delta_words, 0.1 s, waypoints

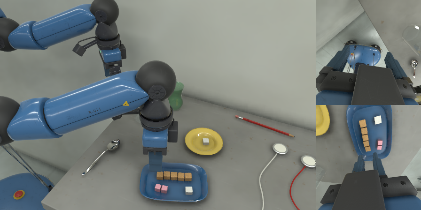R -4 523 444, 0 100 0, -5 0 -100, 25. L -141 510 756, 0 100 0, 34 0 -94, 94. Camera 589, 0 63 78, 100 0 0

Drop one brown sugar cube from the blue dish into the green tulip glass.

R down 25 tipaway 0 L up 1
